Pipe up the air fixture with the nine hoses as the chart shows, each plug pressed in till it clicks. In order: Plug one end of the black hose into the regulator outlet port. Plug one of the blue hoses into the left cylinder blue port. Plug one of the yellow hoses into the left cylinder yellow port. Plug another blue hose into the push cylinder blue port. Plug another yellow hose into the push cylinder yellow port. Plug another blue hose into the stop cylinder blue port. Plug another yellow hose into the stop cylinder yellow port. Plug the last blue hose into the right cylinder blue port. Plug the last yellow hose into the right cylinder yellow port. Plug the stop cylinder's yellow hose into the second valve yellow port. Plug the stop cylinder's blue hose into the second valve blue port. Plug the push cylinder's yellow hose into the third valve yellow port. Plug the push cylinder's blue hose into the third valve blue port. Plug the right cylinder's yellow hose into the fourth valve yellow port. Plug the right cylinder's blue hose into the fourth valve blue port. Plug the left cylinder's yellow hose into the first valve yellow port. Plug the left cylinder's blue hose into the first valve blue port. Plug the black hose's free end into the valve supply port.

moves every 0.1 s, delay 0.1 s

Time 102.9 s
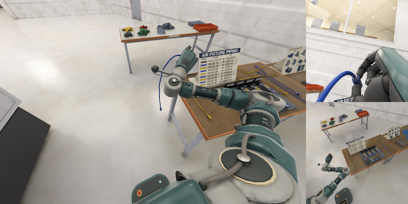C551 R536564378522535591544413523002t516534607i519559608m506543566r490540560l480537557e595573305 E477550

R453497485500485502500e484506511
R453497485501485502500
R453496485501486502500
R453496485500486502500
R453496484500485501500e480506511
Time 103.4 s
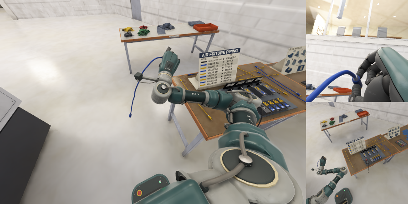C551 R510562370496535594539414534002t516534607i519559608m506543566r490540560l480537557e585579311 E477550

R453497484500485502500e480506511
R454497485500486502500e479508510
R457497486500487502500e479507509
R461497487501488502500e482505507
R467498489501490501500e485504506
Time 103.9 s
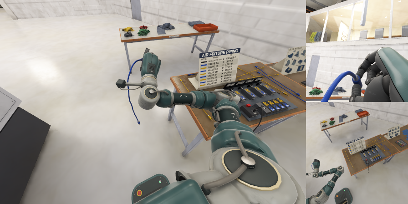C551 R485560363471534589532416543002t516534607i519559608m506543566r490540560l480537557e573584318 E477550

R473497490500491501500
R479497492500493501500
R485498494500495501500
R490499495
R494499497500498500500
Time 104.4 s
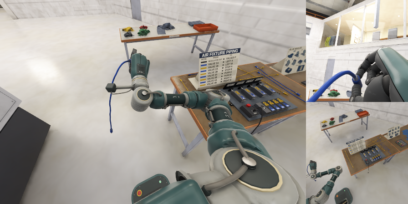C551 R473560359460533585528416546002t516534607i519559608m506543566r490540560l480537557e565586320 E477550

R496500498
hold
hold
hold
hold
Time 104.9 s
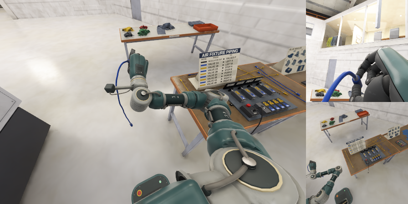C551 R472560359459533585527416546002t516534607i519559608m506543566r490540560l480537557e564586320 E477550

hold
R500499498
hold
hold
hold
